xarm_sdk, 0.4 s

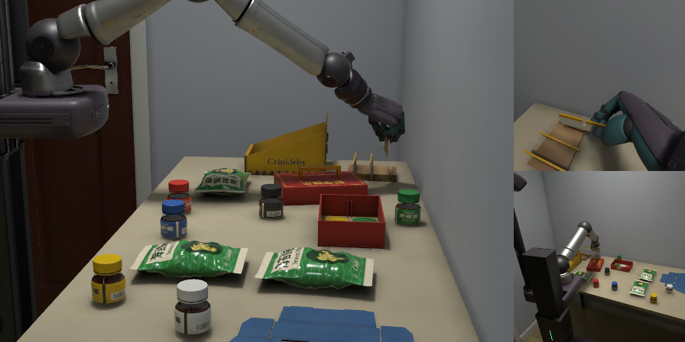R 809 89 121, 14 48 -87, 98 -19 5, 0, tips 15 38 124, 24 51 126, 6 53 125, -10 42 56, -22 42 51. Base. Camera 473 -1602 458, 2 97 -24, 100 -2 0
arm.set_servo_cartesian([809.5, 89.1, 120.9, 176.7, -29.8, 80.8])
arm.set_gripper_position(0)
arm.move_thumb(15.2, 38.1, 124.2)
arm.move_index(24.3, 51.2, 125.9)
arm.move_middle(5.8, 52.6, 125.4)
arm.move_ring(-10.4, 42.5, 56.0)
arm.move_little(-22.0, 42.0, 50.9)
base.move(0.0, 0.0, 0.0)

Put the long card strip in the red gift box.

arm.set_servo_cartesian([764.5, -21.0, 124.3, 171.9, -29.8, 84.7])
arm.move_thumb(16.2, 46.9, 121.4)
arm.move_index(22.9, 46.5, 124.0)
arm.move_middle(6.2, 48.6, 123.1)
arm.move_ring(-10.2, 42.4, 56.1)
arm.move_little(-21.3, 41.2, 51.5)
base.move(0.0, -0.2, 0.0)
